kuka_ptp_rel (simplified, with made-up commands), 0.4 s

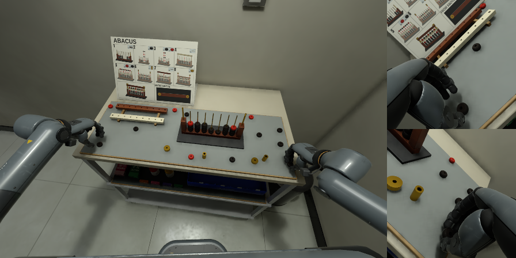R joints -33 69 -7 126 26 -39 43, 415 -383 39, 1 0 -100, 100 3 1, 16, tips 17 28 124, 25 60 125, 6 61 125, -13 41 61. L joints -3 53 -5 108 54 -57 -2, 530 387 62, 0 0 -100, -95 32 0, 34, tips 17 -22 124, 26 -72 124, 6 -72 124, -13 -40 66. Torso joints 687. Camera 126 -3 634, 61 -2 -79, -3 -100 0

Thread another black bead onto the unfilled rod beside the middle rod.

R: PTP_REL {A1 9.82, A2 2.41, A3 -2.17, A4 7.11, A5 1.43, A6 -13.24, A7 7.91}
R: GRIP(1.1)
L: PTP_REL {A1 0.17, A2 -0.04, A3 -0.15, A4 -0.06, A5 -0.13, A6 -0.07, A7 0.10}
